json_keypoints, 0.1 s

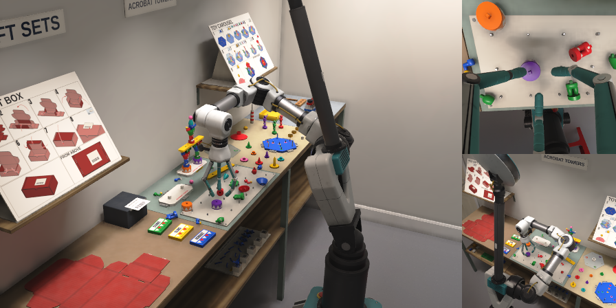R 498 59 61, 4 -6 -100, -56 -83 3, 47, tips 0 -30 200, 26 15 200, -26 15 199. Camera -228 1682 1002, 35 -84 -40, -92 -39 0
{"arm": {"points": [493.9, 65.9, 180.4, 516.8, 86.3, 59.6, 479.4, 30.7, 61.7], "thumb": [0.0, -29.9, 199.6], "index": [25.8, 14.8, 200.1], "middle": [-26.0, 15.0, 199.3]}}

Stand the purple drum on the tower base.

{"arm": {"points": [505.1, 73.0, 167.4, 523.5, 100.5, 47.3, 486.1, 44.7, 47.6], "index": [25.9, 14.8, 200.0], "middle": [-26.1, 15.0, 199.6]}}
